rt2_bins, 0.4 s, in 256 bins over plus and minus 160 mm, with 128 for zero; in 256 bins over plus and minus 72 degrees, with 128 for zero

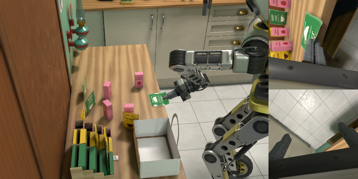R 380 -349 308, 0 0 -100, 0 100 0, 110. L 419 184 9, 76 47 -45, -39 -24 -89, 2. Base. Camera 38 1347 949, 35 -73 -59, -90 -43 0

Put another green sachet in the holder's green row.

0 128 128 128 128 128 128 0 147 140 157 117 145 127 248 128 128 128
